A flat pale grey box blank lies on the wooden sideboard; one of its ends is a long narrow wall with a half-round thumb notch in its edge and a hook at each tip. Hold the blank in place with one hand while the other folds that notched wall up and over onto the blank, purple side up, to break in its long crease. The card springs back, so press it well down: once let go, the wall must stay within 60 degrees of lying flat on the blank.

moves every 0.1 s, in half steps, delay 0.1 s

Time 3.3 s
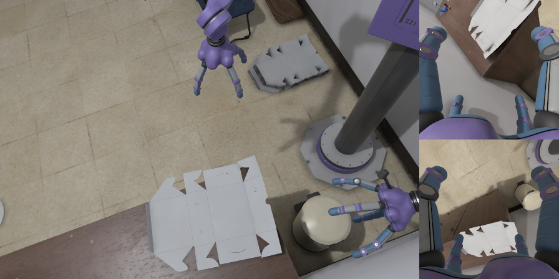C564 R483735426500600500561500420195t500390679i609500679m500609679r391500679 L577750299417555492490499600196t500610679i610500679m500390679r390500679

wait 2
R500500500498500499500
R498502499497498498500
R497502498494498494500
R498504496492496493500
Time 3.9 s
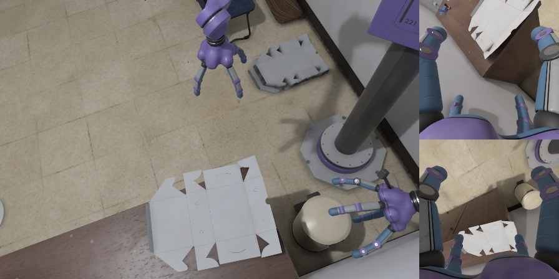C564 R483735426501600498561498421195t500390679i609500679m500609679r391500679 L577750299417555492490499600196t500610679i610500679m500390679r390500679

R498504496489494491500
R497506494487494490500
R495508493484494488500
R496510491482492487500
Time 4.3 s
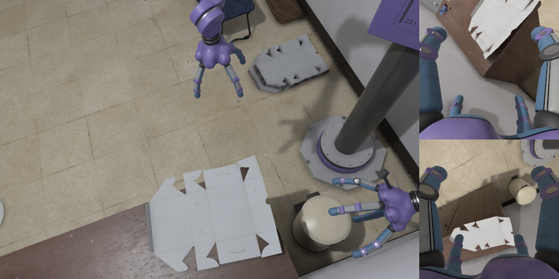C564 R483736424509599489564485425195t500390679i609500679m500609679r391500679 L577750299417555492490499600196t500610679i610500679m500390679r390500679

R497510489479490488500
R498510487477490487500
R500512484476490486500
R499514481474488485500
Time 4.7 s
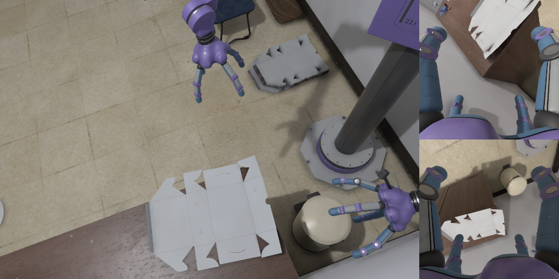C564 R483738422519595476567470432195t500390679i609500679m500609679r391500679 L577750299417555492490499600196t500610679i610500679m500390679r390500679

R500514479471488486500
R503514479470488488500
R505516475470488488500
R507514472469488489500
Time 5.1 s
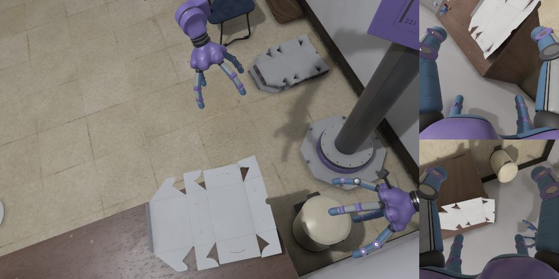C564 R484741417531586459569450447195t500390679i609500679m500609679r391500679 L577750299417555492490499600196t500610679i610500679m500390679r390500679

R508514470467488488500
R508514470469488489500
R509514468470490492500
R511512469472490493500
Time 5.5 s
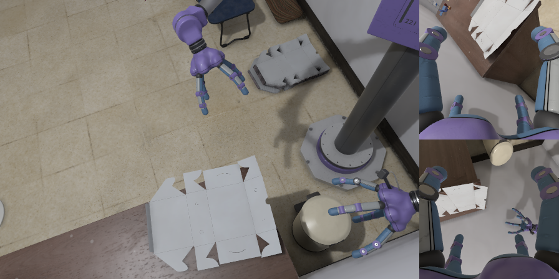C564 R486743409543570443568433469195t500390679i609500679m500609679r391500679 L577750299417555492490499600196t500610679i610500679m500390679r390500679

R510510471472492493500
R510508471473492494500
R510506474478494494500
R511506476481494496500
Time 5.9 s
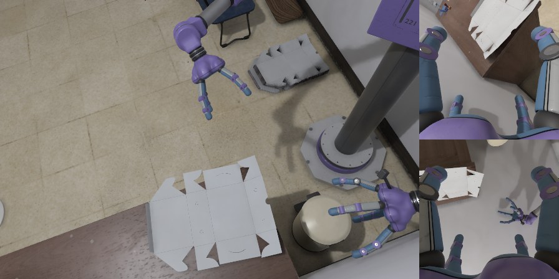C564 R488744404549558434566427485195t500390679i609500679m500609679r391500679 L577750299417555492490499600196t500610679i610500679m500390679r390500679

R509506480483496497500
R506504485488498498500
R504502489490498497500
R504502493494498499500
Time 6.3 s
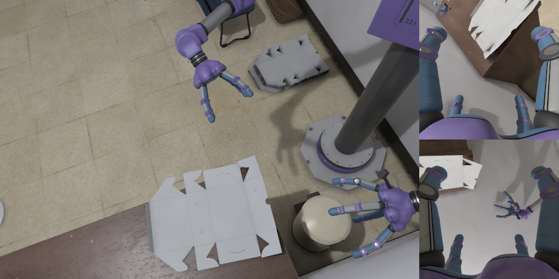C564 R490745400552549430565424495195t500390679i609500679m500609679r391500679 L577750299417555492490499600196t500610679i610500679m500390679r390500679

hold
hold
hold
R506506478500502500500
R515510453
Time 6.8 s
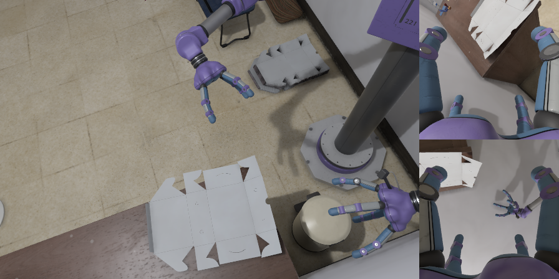C564 R491745399552548429565424497195t500390679i609500679m500609679r391500679 L577750299417555492490499600196t500610679i610500679m500390679r390500679

R525516427502504501500
R530520411503506502500
R534522404
R533520401501504503500
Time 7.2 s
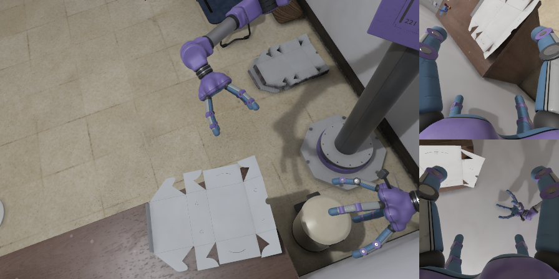C564 R495748385550549429565424494195t500390679i609500679m500609679r391500679 L577750299417555492490499600196t500610679i610500679m500390679r390500679

R532520403502506504500
R532520403502506504500
R532520403502506501500
R532520403502506501500
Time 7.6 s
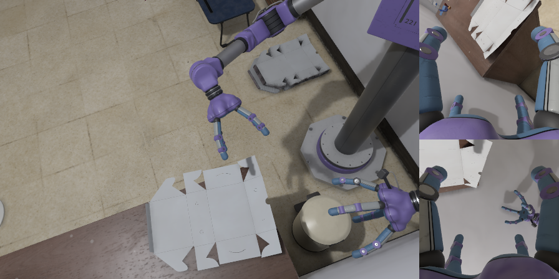C564 R502753365547550428566425491195t500390679i609500679m500609679r391500679 L577750299417555492490499599196t500610679i610500679m500390679r390500679

R532518403
R533518401502504504500
R533520401502506504500
R532520403502506504500
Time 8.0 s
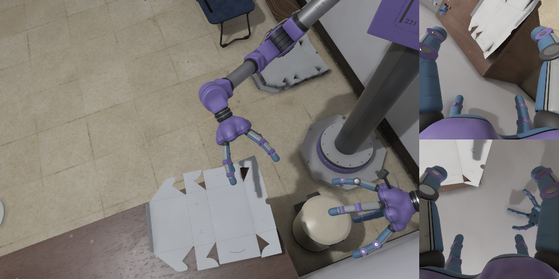C564 R509757344545552427566426489195t500390679i609500679m500609679r391500679 L577750299417555492490499599196t500610679i610500679m500390679r390500679

R531520405502506501500
R532520403501506503500
R534522404502506504500
R531522405502506504500
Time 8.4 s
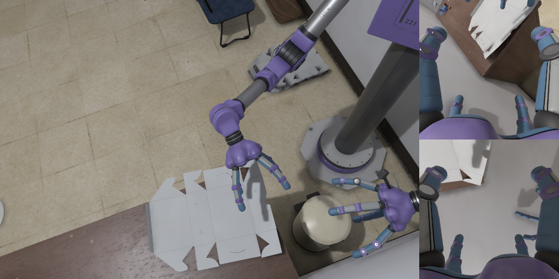C564 R516761323542553426567427485195t500390679i609500679m500609679r391500679 L577750299417555492490499599196t500610679i610500679m500390679r390500679

R531522405503508502500
R531524405503508502500
R531526405502508504500
R530528407502508504500
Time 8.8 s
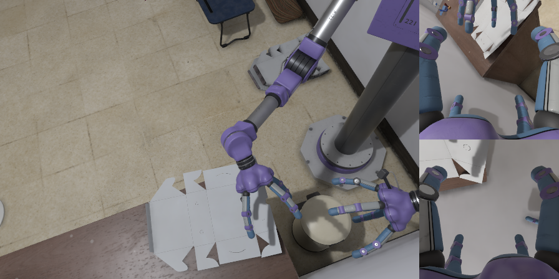C564 R523766303539555426567428481195t500390679i609500679m500609679r391500679 L577750299417555492490499599196t500610679i610500679m500390679r390500679

R529532413502508504500
R526532423502510504500
R519532442502510504500
R511528460502508504500
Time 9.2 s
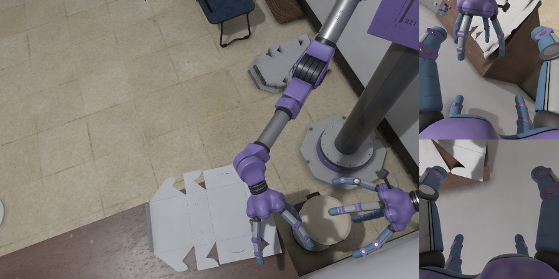C564 R529772284534557425567430477195t500390679i609500679m500609679r391500679 L577750299417555492490499599196t500610679i610500679m500390679r390500679

R505518480
R499508493
R497502501
hold
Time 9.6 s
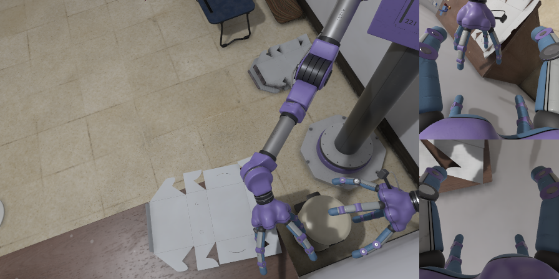C564 R531776278531558425568431474195t500390679i609500679m500609679r391500679 L577750299417555492490499600196t500610679i610500679m500390679r390500679

R499504502
R503512499
R506520497
R509522496
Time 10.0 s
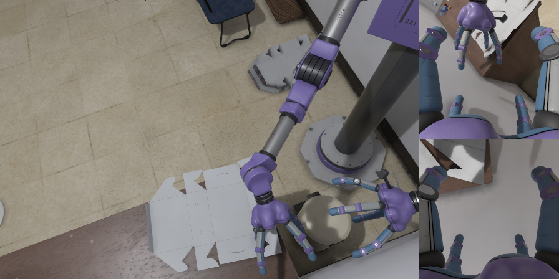C564 R531777278530559425568431474195t500390679i609500679m500609679r391500679 L577750299417555492490499600196t500610679i610500679m500390679r390500679

R509520496
R511512497
R514506499
R519504506
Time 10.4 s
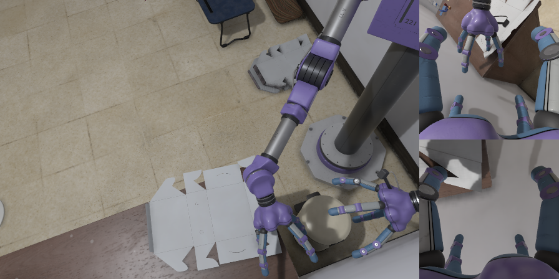C564 R533781278530559425568431474195t500391679i609500679m500609679r391500679 L577750299417555492490499600196t500610679i610500679m500390679r390500679

R526502515
R537502521
R542502524
R543502525
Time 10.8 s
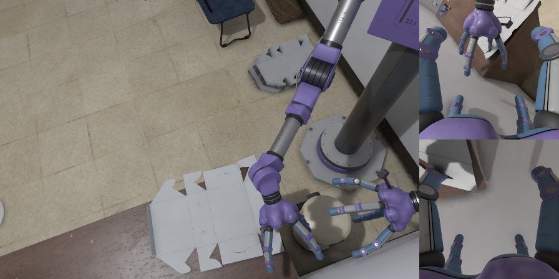C564 R538781280530559425568432474195t500391679i609500679m500609679r391500679 L577750299417555492490499600196t500610679i610500679m500390679r390500679

R541502525t500499500
R532502521
R524502514
hold
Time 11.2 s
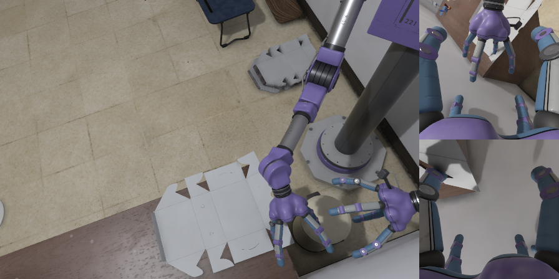C564 R546781285530559425568432474195t500391679i609500679m500609679r391500679 L577750299417555492490499600196t500610679i610500679m500390679r390500679

R505502503t500499499
hold
hold
R491490504
R479480509499502497500
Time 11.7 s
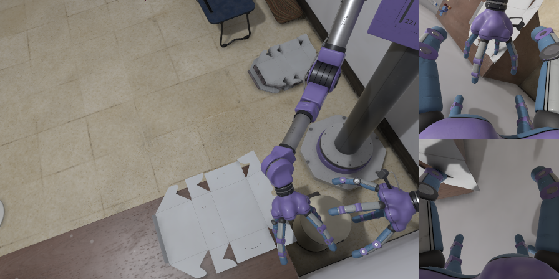C564 R548781286530559425568432474195t500391679i609500679m500609679r391500679 L577750299417555492490499600196t500610679i610500679m500390679r390500679

R459464516500506500500
R443460523502510504500
R423462530505512507500t500500501 L500500500500502500500
R410470536505512507500
